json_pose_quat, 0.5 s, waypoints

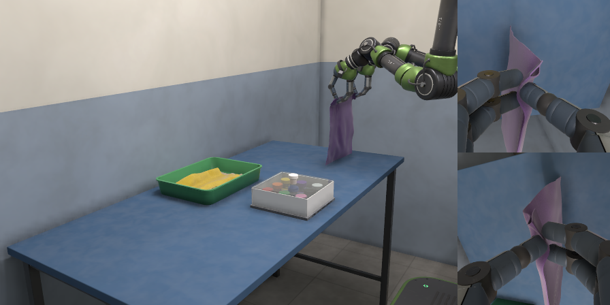R 514 -175 290, 32 -1 -95, -94 9 -32, 0, tips 0 3 141, 12 16 145, -12 17 145. L 519 21 290, 32 -1 -95, 95 6 32, 0, tips 0 -3 142, 12 -18 145, -12 -18 146. Base. Camera -208 1722 555, 58 -77 -26, -80 -59 -3
{"right": {"position": [0.514, -0.175, 0.290], "rotation": [0.115, -0.665, 0.729, -0.113], "gripper": 0.000, "thumb": [0.000, 0.003, 0.141], "index": [0.012, 0.016, 0.145], "middle": [-0.012, 0.017, 0.145]}, "left": {"position": [0.519, 0.021, 0.290], "rotation": [0.119, 0.678, 0.718, 0.108], "gripper": 0.000, "thumb": [0.000, -0.003, 0.142], "index": [0.012, -0.018, 0.145], "middle": [-0.012, -0.018, 0.146]}, "base": [0.000, 0.000, 0.000]}

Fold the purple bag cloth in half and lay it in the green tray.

{"right": {"position": [0.533, -0.139, 0.360], "rotation": [0.121, -0.665, 0.727, -0.118], "thumb": [0.000, 0.017, 0.132], "index": [0.012, 0.003, 0.139], "middle": [-0.012, 0.002, 0.140]}, "left": {"position": [0.534, 0.058, 0.360], "rotation": [0.124, 0.676, 0.718, 0.114], "thumb": [0.000, -0.019, 0.132], "index": [0.012, -0.004, 0.140], "middle": [-0.012, -0.002, 0.140]}}
